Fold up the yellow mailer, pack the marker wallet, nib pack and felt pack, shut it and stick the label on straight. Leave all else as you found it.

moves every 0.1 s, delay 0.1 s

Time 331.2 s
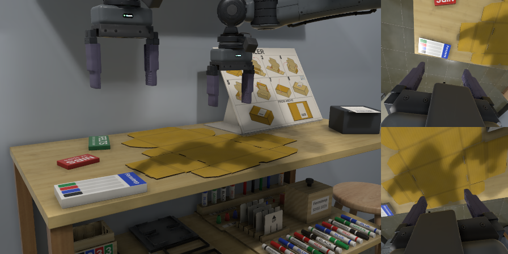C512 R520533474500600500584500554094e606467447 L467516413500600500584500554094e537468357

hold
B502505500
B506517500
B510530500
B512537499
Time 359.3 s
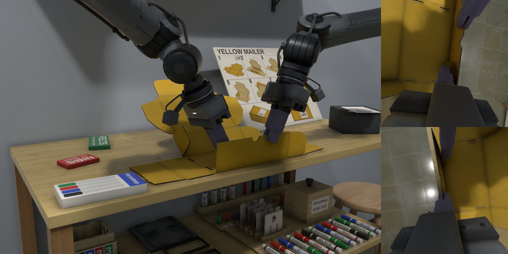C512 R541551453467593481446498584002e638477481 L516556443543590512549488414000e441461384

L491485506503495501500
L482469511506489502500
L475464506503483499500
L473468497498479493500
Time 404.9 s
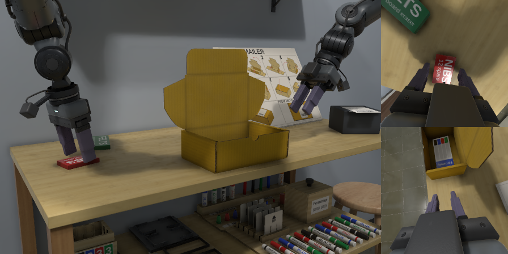C512 R567539486448579466446500584031e663442495 L433561450514598515574500432072e432448380

hold
hold
L499499499500500500475
hold
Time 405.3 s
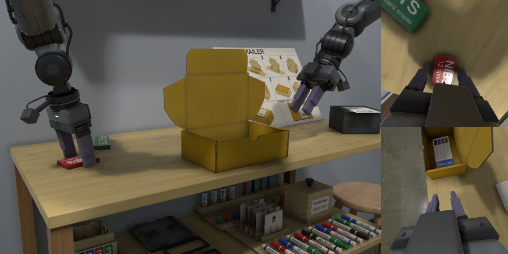C512 R567539486448579466446500584031e663442495 L433563450514598515574500432072e433450381

L500500500
hold
hold
hold
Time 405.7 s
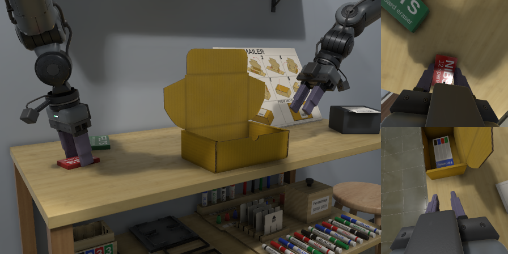C512 R567539487448579466446500584031e663442495 L433563450514598515574500432049e433450381

hold
hold
L501482500
L505464498
L517464491500502500500e488479480
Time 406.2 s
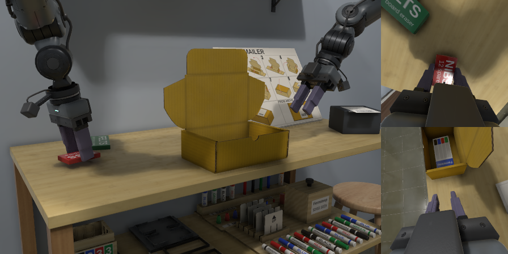C512 R567539487448579466446501584031e663442495 L434557450514598516574500432049e432448380

L533472483500504500500
L546480477500505500500
L552485474500505499500
L553486474500506499500
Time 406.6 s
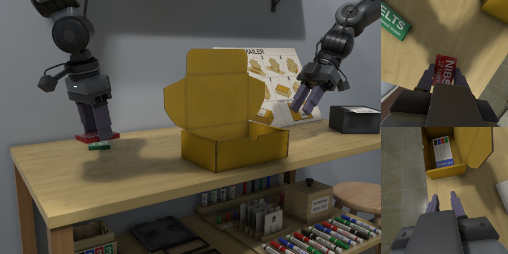C512 R567539486448579466446501584031e663442495 L449545442514598515570501428049e428441369

L553486476500506500500
L555488484500506500500
L557490494500505500500
L557493509500504500500e506516530
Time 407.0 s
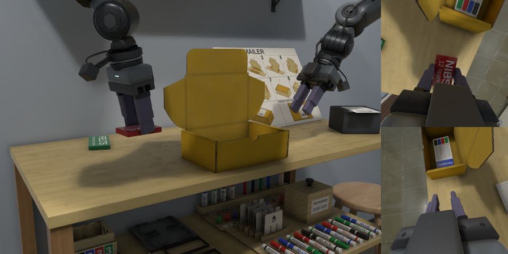C512 R567539486448579466446501584031e663442495 L474540433515598514563501422049e429441363

L554496522501504500500e510519544
L552498531501503500500
L551500533501503501500
L551500534501503501500
